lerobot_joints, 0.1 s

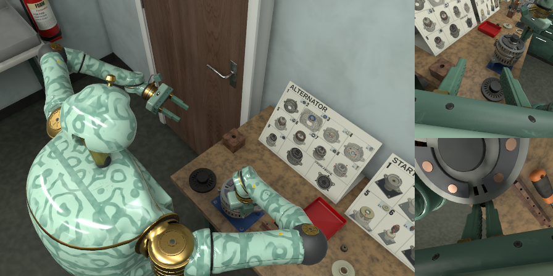R joints 86 40 -113 117 -132 81 -2, 360 -163 133, 2 0 -100, 87 -49 2, 8. L joints 117 76 -147 113 -164 -34 68, 410 238 271, 35 -86 -37, -93 -37 -1, 54. Torso joints 463. Base. Camera -71 -521 1283, 38 47 -80, 76 -65 -3
{"right_j1.pos": 86.3, "right_j2.pos": 39.7, "right_j3.pos": -113.0, "right_j4.pos": 117.1, "right_j5.pos": -131.8, "right_j6.pos": 81.3, "right_j7.pos": -1.8, "right_grip.pos": 7, "left_j1.pos": 116.7, "left_j2.pos": 75.6, "left_j3.pos": -147.4, "left_j4.pos": 113.5, "left_j5.pos": -164.2, "left_j6.pos": -34.0, "left_j7.pos": 67.9, "left_grip.pos": 49, "t1.pos": 462.9, "forward.pos": 0.0, "left.pos": 0.0, "turn_left.pos": 0.0}

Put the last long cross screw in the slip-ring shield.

{"right_j1.pos": 85.7, "right_j2.pos": 39.8, "right_j3.pos": -113.2, "right_j4.pos": 116.8, "right_j5.pos": -132.2, "right_j6.pos": 80.8, "right_j7.pos": -1.8, "right_grip.pos": 0, "left_j1.pos": 116.7, "left_j2.pos": 75.5, "left_j3.pos": -147.3, "left_j4.pos": 113.5, "left_j5.pos": -164.2, "left_j6.pos": -33.9, "left_j7.pos": 67.9, "left_grip.pos": 49, "t1.pos": 462.9, "forward.pos": 0.0, "left.pos": 0.0, "turn_left.pos": 0.0}
